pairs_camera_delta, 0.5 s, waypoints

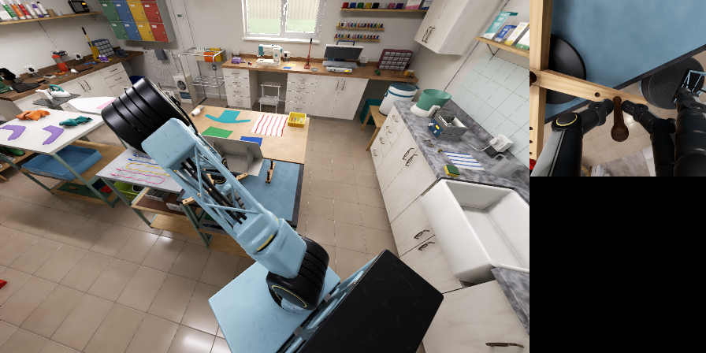R -218 142 1021, 3 69 72, 74 47 -48, 11, tips 0 -18 175, 30 103 174, 0 16 178, -30 100 174. Base. Camera 946, 0 -68 -73

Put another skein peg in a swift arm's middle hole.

grip=+16 thumb thumb_x=+0 thumb_y=-10 thumb_z=+0 index index_x=+0 index_y=+11 index_z=-7 middle middle_x=+0 middle_y=+10 middle_z=+0 ring ring_x=+0 ring_y=+11 ring_z=-7
